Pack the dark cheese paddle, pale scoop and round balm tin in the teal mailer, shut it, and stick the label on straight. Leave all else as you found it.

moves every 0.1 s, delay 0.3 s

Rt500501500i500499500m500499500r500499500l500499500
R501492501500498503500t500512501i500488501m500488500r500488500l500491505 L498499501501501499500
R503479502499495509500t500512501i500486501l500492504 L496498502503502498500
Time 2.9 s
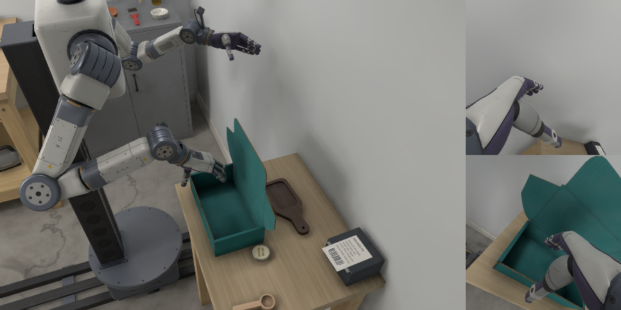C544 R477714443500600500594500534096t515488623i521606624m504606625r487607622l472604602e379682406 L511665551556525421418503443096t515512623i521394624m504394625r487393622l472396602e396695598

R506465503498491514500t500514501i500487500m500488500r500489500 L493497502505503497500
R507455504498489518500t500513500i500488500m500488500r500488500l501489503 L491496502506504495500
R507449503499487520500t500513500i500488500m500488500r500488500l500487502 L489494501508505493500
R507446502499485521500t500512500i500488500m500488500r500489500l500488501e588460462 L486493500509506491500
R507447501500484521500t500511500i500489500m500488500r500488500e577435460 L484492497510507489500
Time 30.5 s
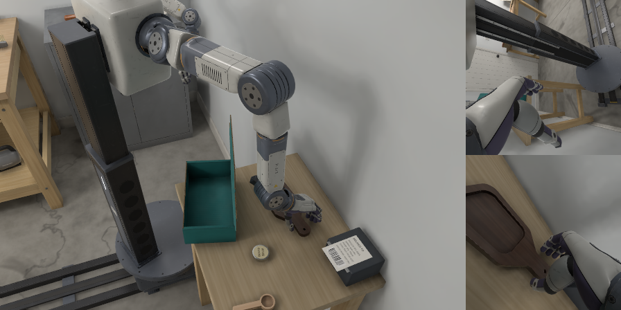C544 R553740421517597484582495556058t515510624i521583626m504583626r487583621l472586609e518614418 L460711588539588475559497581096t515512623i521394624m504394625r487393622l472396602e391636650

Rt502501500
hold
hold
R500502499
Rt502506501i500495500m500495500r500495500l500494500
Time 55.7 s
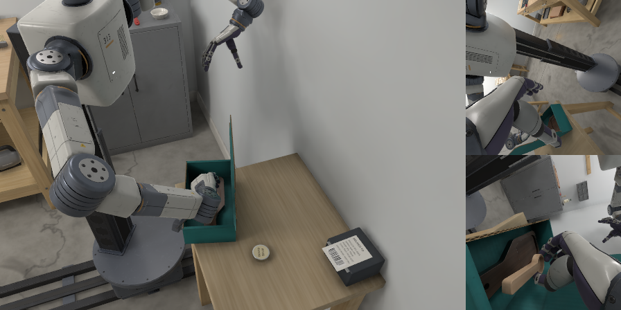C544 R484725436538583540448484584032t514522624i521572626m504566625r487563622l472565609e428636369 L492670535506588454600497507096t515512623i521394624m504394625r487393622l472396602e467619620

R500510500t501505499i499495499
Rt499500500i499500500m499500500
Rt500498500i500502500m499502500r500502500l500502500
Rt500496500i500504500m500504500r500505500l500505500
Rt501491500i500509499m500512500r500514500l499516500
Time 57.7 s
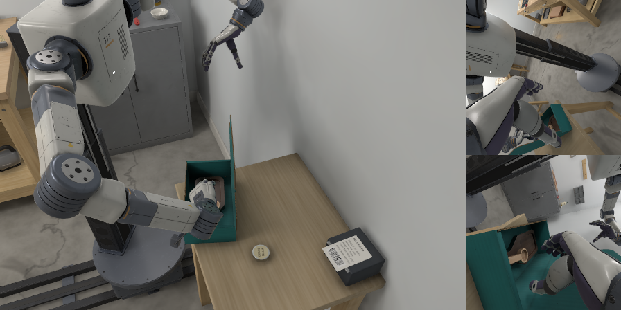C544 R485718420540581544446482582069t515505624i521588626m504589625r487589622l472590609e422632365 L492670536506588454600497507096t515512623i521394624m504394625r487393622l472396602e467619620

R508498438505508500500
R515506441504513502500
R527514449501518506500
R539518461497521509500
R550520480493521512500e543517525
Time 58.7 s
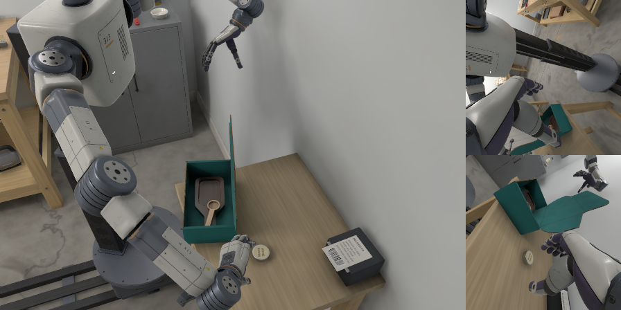C544 R510721374543587524488479597070t515504624i521589626m504589625r487590622l473588610e436643374 L492670535506589454600497507096t515512623i521394624m504394625r487393622l472396602e467619620

R508517534495499498500
R503513525497499496500
R501508512498499496500
R500502504
hold
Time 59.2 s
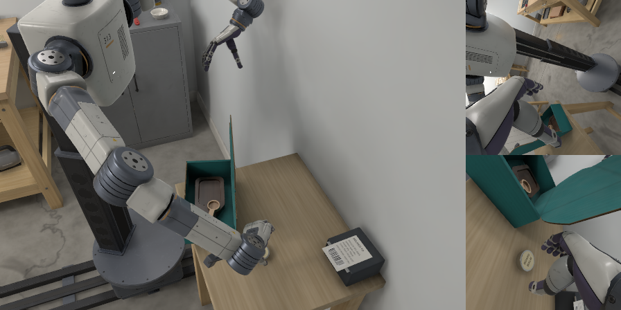C544 R521730392539592511493491599070t515504624i521589626m504589625r487590622l473588610e444642380 L492670536506588454600497507096t515512623i521394624m504394625r487393622l472396602e467619620

hold
hold
R500509500
R499518501
R499520501
R499517500
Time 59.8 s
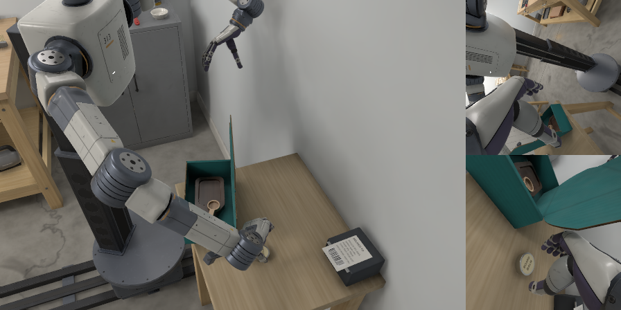C544 R521732395542590509492493599070t515504624i521589626m504589625r487590622l473588610e443642379 L492670535506588454600497507096t515512623i521394624m504394625r487393622l472396602e467619620

R499513500
R499511500
R500506500
hold
R500502500t501513500i500490500m500488500r501488500l499491500
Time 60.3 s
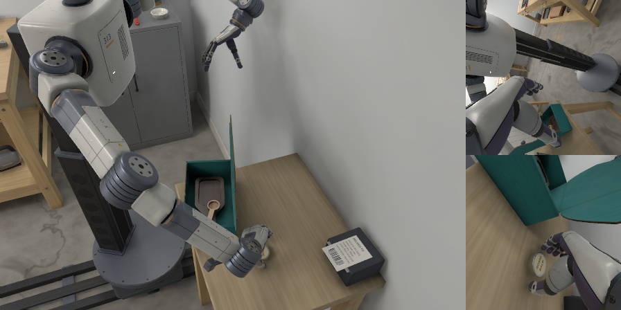C544 R521741395542590510492493599070t515504624i521589626m504589625r487590622l473588610e444649383 L492670535506588454600497507096t515512623i521394624m504394625r487393622l472396602e467619620

hold
Rt501512500i500490500m500488500r500489500l500492499
Rt502510500m500495500r500495500l500499499
Rt502503500i500494500m500496500r500495500l500497500
Ri500497499m500499500r500494500l500495500
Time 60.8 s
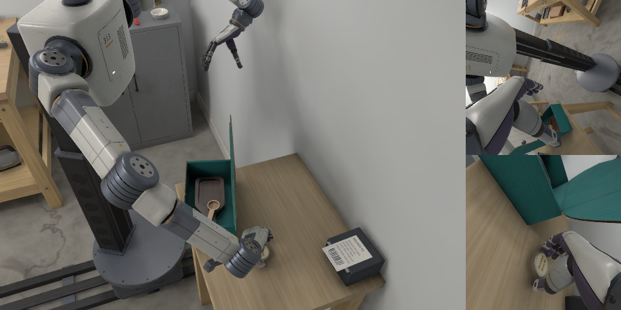C544 R521742395542590509492494599052t513512624i521580626m504579625r488579622l473579610e445650384 L492670535506588454600497507096t515512623i521394624m504394625r487393622l472396602e467619620

Rt503509499i500494499m500497499l500495500
Rt503518497i500491498m501496498
R500497500t503521497i500490499
R500488500t503521496i499488498m500494499r500498500l500497500
R500479499i499487498m500493499
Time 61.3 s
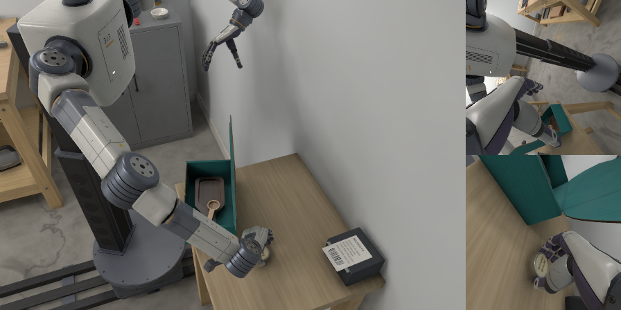C544 R521742395542590509492494599045t513515624i521576625m504574625r488571622l473573609e445650384 L492670536506588454600497507096t515512623i521394624m504394625r487393622l472396602e467619620

R500475500r500498500e495478487
R499479500t502519497i499486498e497481490
R500489500
hold
hold
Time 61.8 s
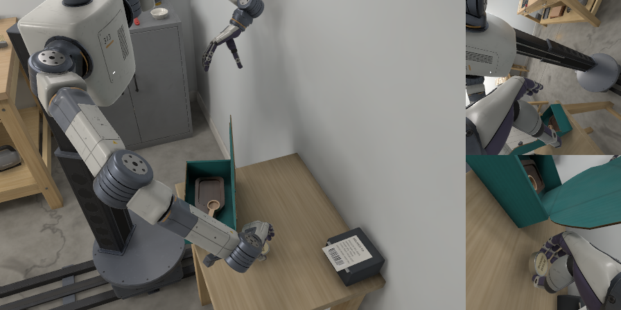C544 R521734395542590509492494599043t514517624i521577626m504574625r488568622l473570609e443644380 L492670535506588454600497507096t515512623i521394624m504394625r487393622l472396602e467619620

hold
hold
R498495488502501502500t501519497i500487498
R495489475504502504500
R489484462506501502500
R481483458509498498500t501518497i499488498m500495499
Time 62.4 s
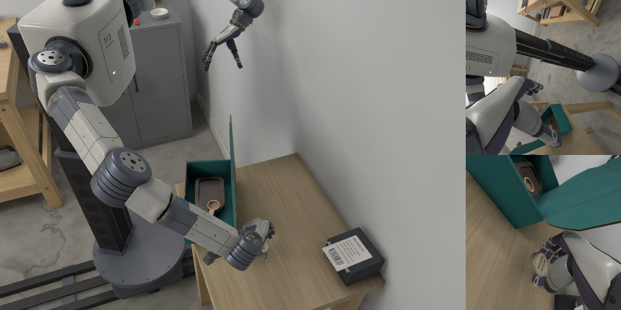C544 R521732395542590509492493599043t514516624i521576626m504573625r488568622l473570609e443641379 L492670535506588454600497507096t515512623i521394624m504394625r487393622l472396602e467619620

R470482461511495494500t501516497i499490498
R461482470512493492500t501517497i499489498
R454482487512491490500
R450484505512489489500t501518497i500488498
R452485525509487490500m501494499e457479475
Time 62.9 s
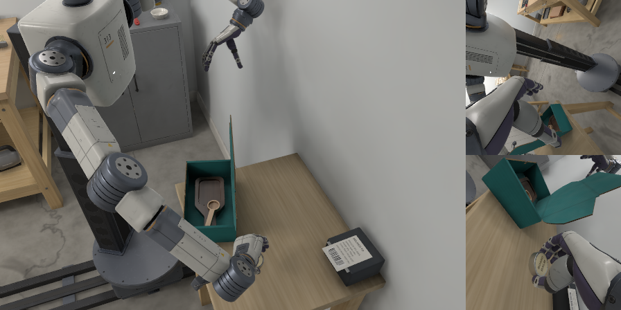C544 R513725378542588522490481598043t513516624i521576626m504573625r488568622l473570609e439644377 L492670535506588454600497507096t515512623i521394624m504394625r487393622l472396602e467619620

R459487540505487492500
R473489553500488496500
R486491560496489500500
R495493565493491502500
R497497565491493503500t501516497i499489498m500495498
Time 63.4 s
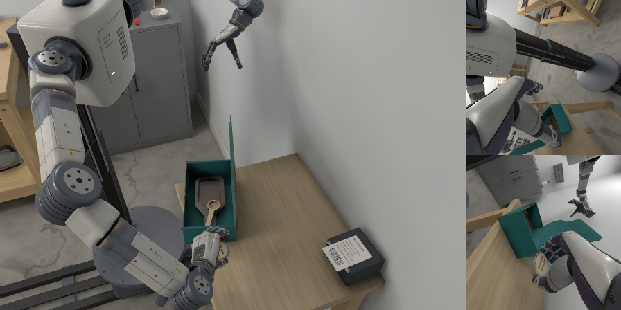C544 R490716384550574545467469589043t513516624i522576626m504573626r488568622l473570609e419637365 L492670535506588454600497507096t515512623i521394624m504394625r487393622l472396602e467619620

R497499565491494504500e511489502
R497501565491495504500e519491505
R496503564491495504500t502518497e525493508
R494504562492496503500t502520497i499488498m500494499e530493511
R493504556493496502500
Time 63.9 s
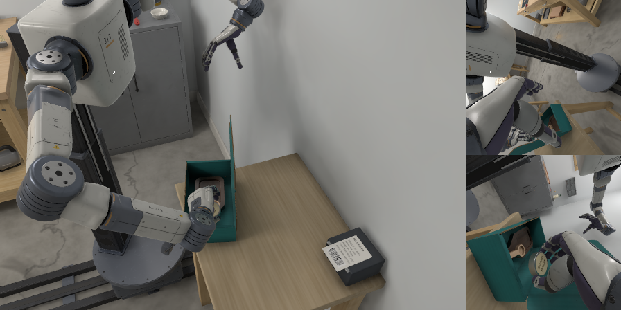C544 R485714416541581542454478586043t513516624i522576626m504573625r488568622l473570609e416630363 L492670535506588454600497507096t515512623i521394624m504394625r487393622l472396602e467619620

R494505548493496502500i499487498
R495505537494496501500i499488498
R496505526495496500500t502518497
R497503513497497500500t502516497i499489498m501495499
R499501504t502510499i499492499m501496499
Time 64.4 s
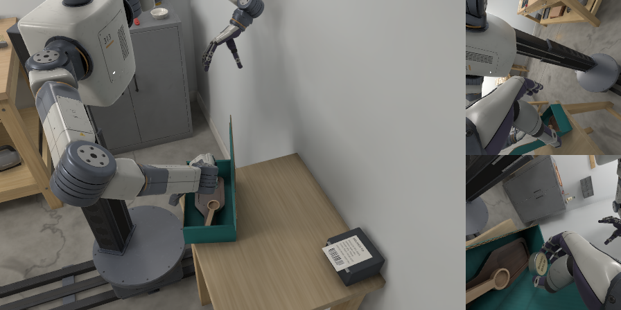C544 R482716447534589532449489585043t513516624i522576626m504573625r488568622l473570609e432627369 L492670536506588454600497507096t515512623i521394624m504394625r487393622l472396602e467619620

hold
hold
R500513500t501514498i499491499
R501526500t501517497i499489498m500495499
R500535500t501519497i499488498
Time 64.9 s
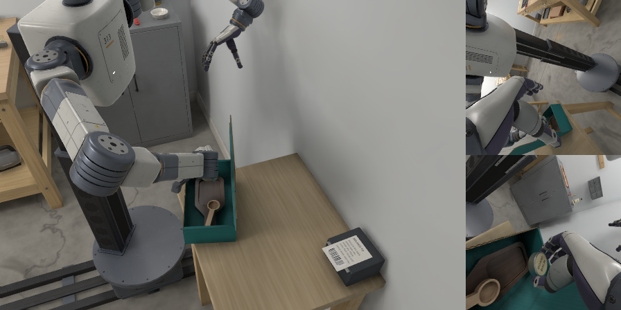C544 R480718454532590529445493583044t514516625i521576626m504573625r488568622l473570609e439625373 L492670535506588454600497507096t515512623i521394624m504394625r487393622l472396602e467619620

R501535500500501500500t500512498i500491498m500496499
R500531500
R500524500
R499518500t501517498i499490499
R499514500t501514498i499492499
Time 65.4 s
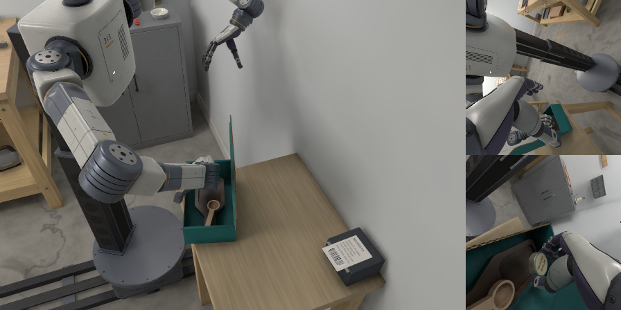C544 R481730454532590529446493584044t514516624i521576626m504573625r488568622l473570609e441634376 L492670536506588454600497507096t515512623i521394624m504394625r487393622l472396602e467619620

R500507500t500505500i500497500m500499500
Rt500498500i500501500m500501500r500501500l500501500
Rt501496500i500503500m500503500r500504500l500504500
Rt501494500i500505500m500505500r500506500l500506500
Rt502491500i500509500m500511500r500513500l500516500
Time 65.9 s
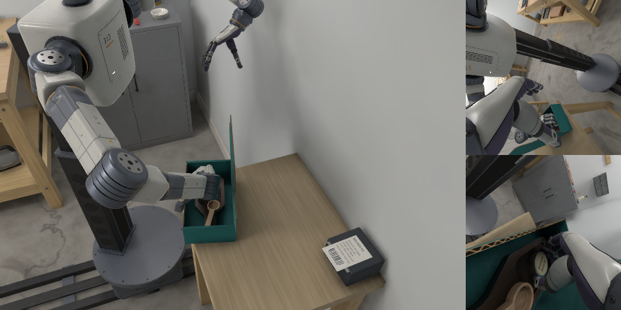C544 R480739454532590528446493584044t512516624i522576626m504574626r488568622l473570609e441641378 L492670535506588454600497507096t515512623i521394624m504394625r487393622l472396602e467619620

Rt503491500m500508500r500513500
Rt504492500i499503500r500510500
Rt505495500
Rt505496500
R501499499t505497500
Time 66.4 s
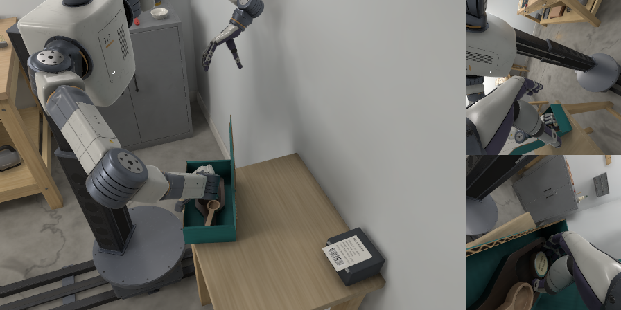C544 R480739454532590528446493584058t512510624i522584626m504583626r488579622l472583610e441641378 L492670536506588454600497507096t515512623i521394624m504394625r487393622l472396602e467619620

R500487499t505498500
R500473499t504499500
R500460500t499503500
R500456500t498504500
R500461500t497504500
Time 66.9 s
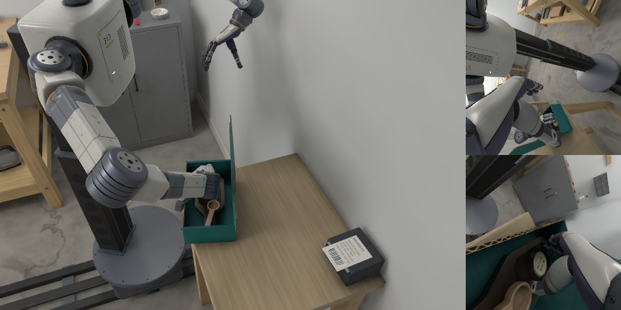C544 R481737454532590528446493584066t517504624i521585626m504585626r488585622l472588609e441639377 L492670536506588454600497507096t515512623i521394624m504394625r487393622l472396602e467619620

R500472500e497478496
R500485500
hold
hold
R500500500
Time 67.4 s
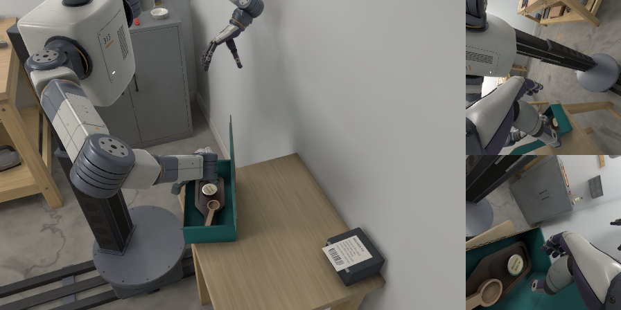C544 R481719454532590528446493584062t515508624i521585626m504585626r488585622l472588609e438626373 L492670536506588454600497507096t515512623i521394624m504394625r487393622l472396602e467619620

hold
R499500500502503500500t500513500i500490499m500488499r500489500l500488500 L500500500500502499500t500489501i500511501m500512500r500512500l500509505
R499500500505508499500 L500501499499504498500
R498501498509514498500t500511500i500489500m500489500r500489499l500490499 L501502496498509497500t500487501i500513500m500512500r500511500l501509504
R497501496512519497500t501503500i500498500m501500500 L501503493497514495500t500488500i500511500m500512500r500512500l501509503
R496502494512523497500t500501500i500497500m500498500r500497500l500498500 L501504488496519492500t500488500i500512500m500512500r500512500l500508502
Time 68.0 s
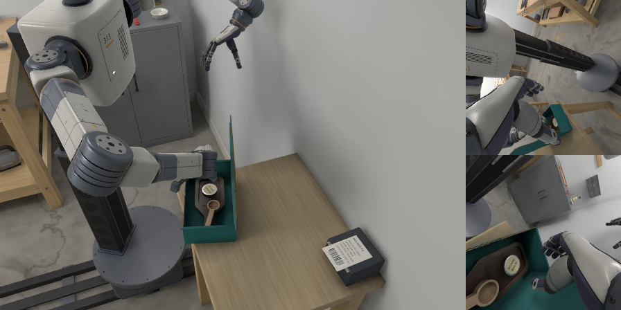C544 R480717454533590529448491585048t515515624i521579625m504578625r487579622l473580610e438625373 L492670536506588453600496505089t515506624i521402626m504401625r488401622l472401605e467619620

R496502493511524498500t500503500i500497500m500498500 L502507483495524491500t500489500i500512500m500512500r500512500l500516501
R497501492508522499500t501511498i500493499m500495499 L503508480495527490500t500489500i500512500m500512500r500512500l500513500
R499501492506520500500t500503500i500499500m500499500 L504508478494528490500t500490500i500510500m500511500r500511500l500510500
R500500492504518501500t500497500 L505508477494529490500t500492500i500505500m500505500r500505500
R500499491502516502500 L504508476494529490500t500497500i500503500m500503500r500503500e520500474
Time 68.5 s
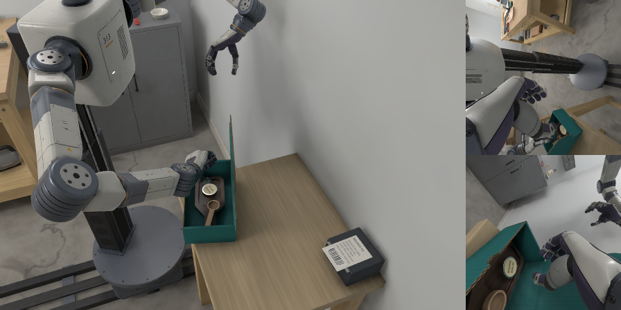C544 R479717451548583530482475595033t515523624i521571625m504571625r488572622l473573609e420635365 L493672529500584446595484474052t515487625i521421625m504420625r488419622l472420609e472620614

R502497491500515502500 L504508475494528490500t500501500i500501500m500501500l500501500e518499474
R503497491500515502500 L504507474494528490500t500495498i500504499m500503499
R503496490500514503500 L504507474494528490500t500499500i500501500m500501500r500501500
R503495488499514504500 L504506474494528490500t500494499i500503499m500501499
R503492486498515505500 L505506474494529489500t500501500i500498500m500499500
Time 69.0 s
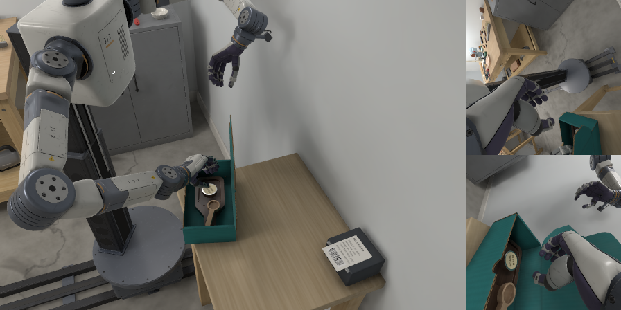C544 R480716446553583518512471595033t515523624i521571625m504570625r488571622l473573609e409639362 L494676517485579441566463434036t515480625i521429625m504428625r488428622l472426609e483621601

R503491484498516506500 L505505474494529489500t500501500
R502489480498517507500 L504504475494528490500
R501487476498518507500 L504504475494528490500
R500483470498520508500 L504504476494528490500e508498479
R499480463499523509500 L504504477494528490500
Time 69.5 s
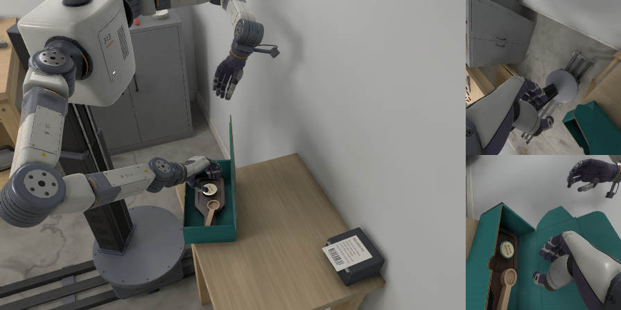C544 R481713438548588502540476588033t515522624i521571625m504571625r488571622l473573609e406634361 L496679503469577445517447417032t515477624i521429625m504429625r488429622l472426609e490622587

R498476458500525510500 L503503480494526491500
R498474456501526512500 L502503484495522492500
R501471457502526513500 L502502488496518493500
R506470459503527513500 L502501491497516494500
R514470463505527514500 L502501492497515495500
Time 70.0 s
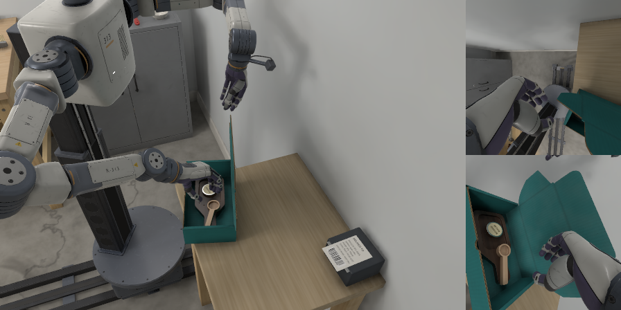C544 R480703419530594485575486565033t515522624i521571625m504571625r488571622l473573609e397624359 L498681492457578455467440427033t515477624i521429625m504429625r488429622l472426609e494622576

R522470469506526516500 L502501492497515495500
R531473478507524518500 L502501492497517495500
R538477487508521521500 L502501491496521494500
R539484494509517521500 L502501491495524494500
R535491500509513521500 L501501493495525493500
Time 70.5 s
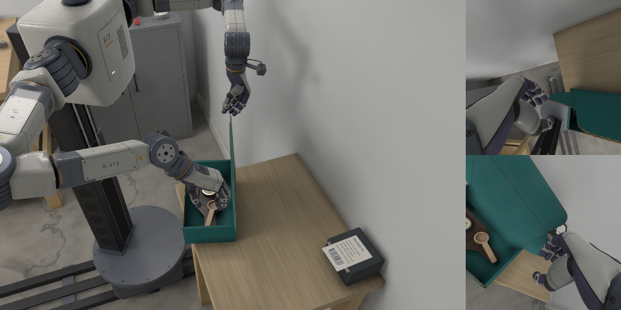C544 R485688400497599486597506523033t515522624i521571625m504571625r488571622l473573609e393619359 L498682487453580464442441444033t515477624i521429625m504429625r488429622l472426609e495622573

R525498502509509519500 L500501495495524493500
R516502503508505516500 L500501496495522493500
R509504501506503512500 L500501497496519494500e499499505
R505504500504502508500 L499501498497514496500
R503503500502501505500 L499500499498509497500
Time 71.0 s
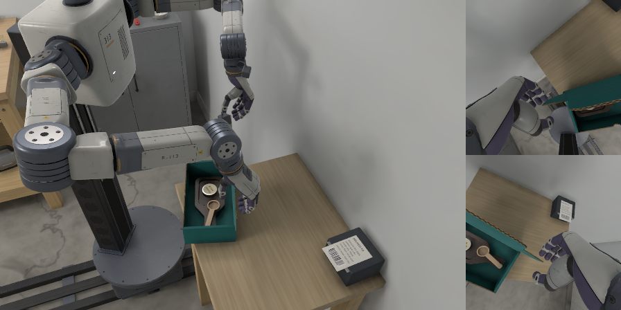C544 R501682399460592506592540503033t515522624i521571625m504571625r488571622l473573609e420612364 L499683484450584478418446479033t515477624i521429625m504429625r488429622l472426609e495622572

L500500500
hold
R500499500500500500500
hold
hold
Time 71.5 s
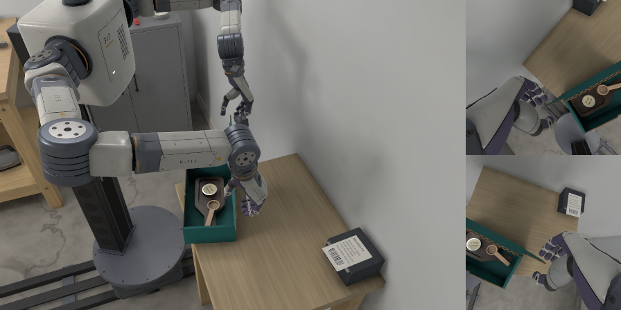C544 R503683399450586512587550503033t515522624i521571625m504571625r488571622l473573609e429612368 L499683484452586484413451497033t515477624i521429625m504429625r488429622l472426609e495622574

R501511499 L500510499
R501521499 L501521499
R501526499 L501527499
R501525499 L501525499
R500524500 L500523500
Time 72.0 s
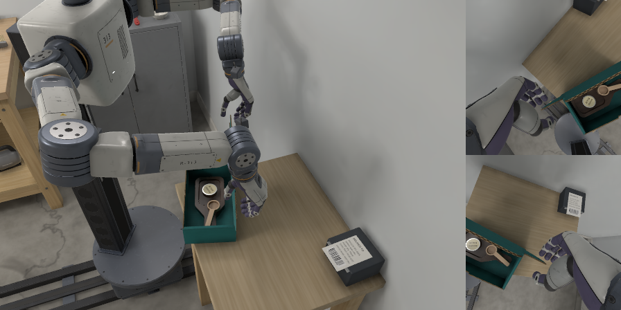C544 R503684399450586512587550503033t515522624i521571625m504571625r488571622l473573609e429613368 L499684484452586484413451497033t515477624i521429625m504429625r488429622l472426609e495623574

R500520500t500504500i500495500m500495500r500495500l500495500 L500520500t500496500i500504500m500504500r500505500l500505500
R499512500 L499513501
Ri500495500m500495500r500494500l500495500 Lm500504500r500505500l500505500
Rt500503500i500495500m500495500r500494500l500495500 Lt500497500i500504500m500504500r500505500l500505500
R500500500t500503500i500495500m500495500r500494500l500495500 Lm500504500r500505500l500505500
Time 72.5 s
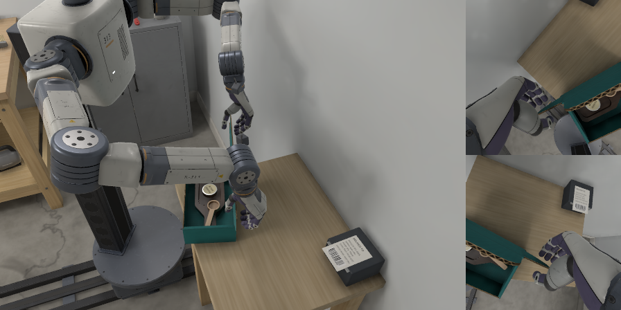C544 R503697399450586512586550503031t515523624i521570625m504569625r488570622l472572609e431618369 L499697483451586484413450497031t515476624i521430625m504430625r488430622l472428609e494630573

Rt500503500i500495500m500495500r500494500l500495500 Lt500497500i500504500m500504500r500505500l500505500
Rt500503500i500495500m500495500r500494500l500495500 Lt500497500i500504500m500504500r500505500l500505500
Rt500503500i500495500m500495500r500494500l500495500 Lt500497500i500504500m500504500r500505500l500505500
Rt500504500i500495500m500495500r500494500l500495500 Lt500497500i500504500m500504500r500506500l501506500
Rt500504500i500495500m500495500r500494499l500495500 Lt500496500i500504500m500504500r500506500l501506500
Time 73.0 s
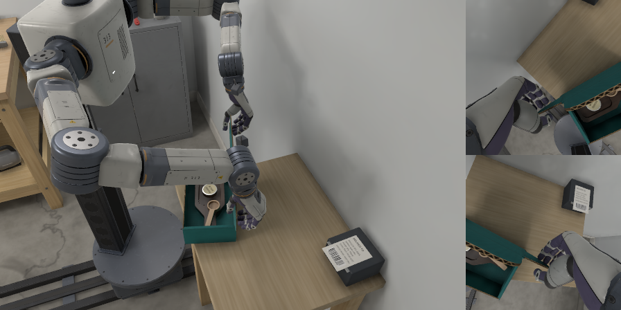C544 R503698399450586512587550503018t515529624i521561625m504561625r488560622l472563609e431618369 L499698483452586484413450497020t515471624i521436625m504437625r488438622l472436609e494630573

Rt499504500i500494500m500495500l500495500 Li500504500m500504500r500506500l500506500
Rt499500500m500498500r500499500l500495500 Lt500496500i500504500m500504500
Rt500506498i500497498m500499498r500499500l500496500 Lt500501500i500504500m500505500r500501499
Rt501513496i500495497m500497498r500498499 Li500504500m500505500
Rt502517494i500493496m500496498r501497499 Li500505500m499500500
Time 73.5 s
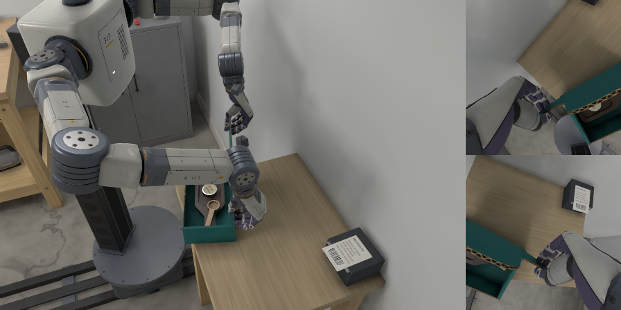C544 R503698399450586512587550503006t515532624i521553626m504554626r487552622l472555609e431618369 L499698483452586484413450497008t515467624i521443625m504444625r487447622l472446609e494630573

Rt502515495 Lt500494499i500501499m500500499l500502500
Ri499492497m501495498l500499500 Lt500488497i500503498m500502498r500501500
Lt501483495i499506497m501504498
L499500500500499501500t501485495i499509496m501505498r500502499
R498500500500506501500 L498500500500494501500i499510496r501503499
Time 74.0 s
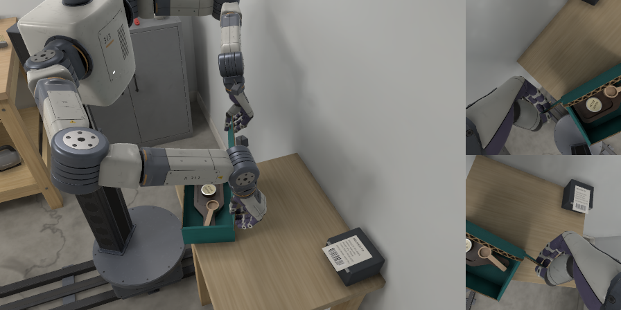C544 R503698399450586512587550503002t516536623i521552625m504554625r488551622l472551609e431618369 L499698483452586484413451497005t515467624i521447626m504446625r487448621l472448609e494630573

R495500500500512501500 L495500500500488500500m500506497
R493500500500516500500e491494496 L492500500500483500500
R492500500500518500500 L491500499500480500500i500508497m500506498r500502499
R491500500501521500500 L491500499500478501500
R491500501501522500500 L491500498500478501500
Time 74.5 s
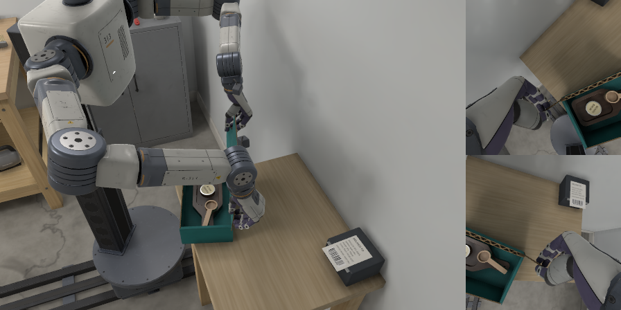C544 R502698399452586517586550494001t516536623i521552625m505553625r488551622l472551609e430618368 L498698483454586479414451487001t515463624i520447625m504447625r488449621l472449609e494630573

R492501502500521501500 L491501497500478501500
R492501502500521501500 L491501496500478500500
R491501503501522500500 L492502496499479500500e501503491
R491502504501522500500 L491502495499479500500e501504489
R491502505501522500500 L491502494499478500500e501505488
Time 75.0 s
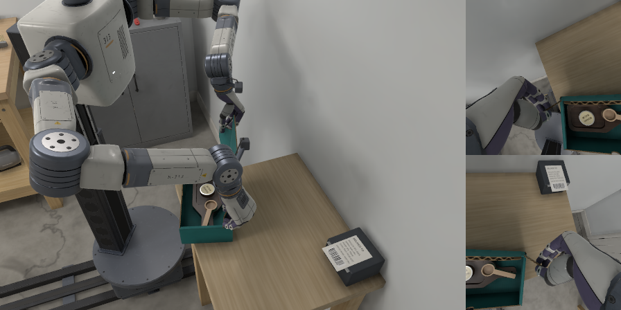C544 R498698399460586532580549466001t516536623i521552625m505553625r488551621l472551609e424616365 L494698482464586464424451458001t516463624i521448625m504447625r488449621l472449609e494632571

R492502505501521501500 L492502494500478501500
R492502505501521501500 L493503494499479501500
R493503506501522500500 L493503493499479500500
R493503507501522500500 L493503492499479500500
R493503507501522500500e497498499 L493503491499478500500
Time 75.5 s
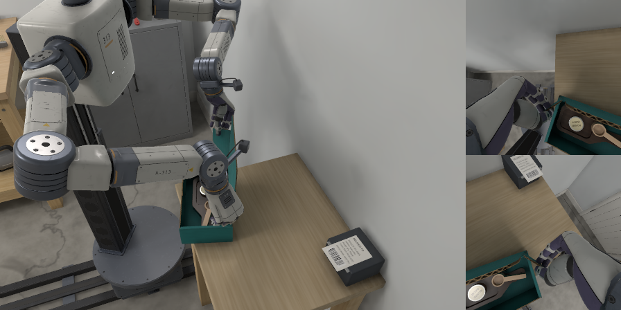C544 R494698402478586546559549436002t516535623i521552625m505553625r488550621l472551609e418616363 L490697480483586453448451430001t516464624i521448625m504447625r488450621l472449609e495634566

R493503507501522500500 L494504491499478500500t501484495i499506498m500505498r500499500
R493504507501522500500t502516495i500494498l500499500 L494504491499478499500
R493505508502521499500 L494505491499478499500
R493505508502521499500 L493505490498479499500
R492506508502521499500 L492506490498479499500
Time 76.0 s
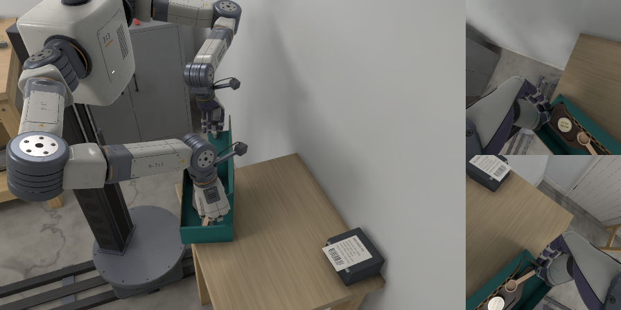C544 R490698405498586551531549418002t516535624i521551625m505553625r488550621l472551609e416616363 L487698476503586449477451416002t515465624i521448625m504447625r488449621l472449609e495637558

R491507507502520498500 L492508491498480498500
R488510507503517496500 L488511491498483496500
R484515505503513495500 L484515493498487495500
R479524501502505493500 L479524495499496492500
R477530497501496491500t504516495r500497498 L477530499500504490500t505484495i500505498m501506497
